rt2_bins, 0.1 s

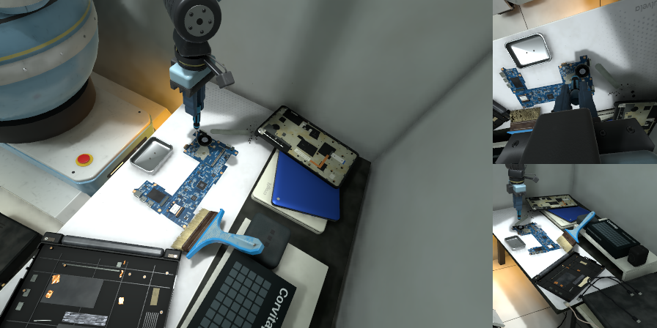R 559 51 143, 3 0 -100, 7 100 0, 17. Camera 796 -333 595, -11 56 -82, 89 43 17

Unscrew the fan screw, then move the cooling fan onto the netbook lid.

0 128 129 128 128 128 84 255
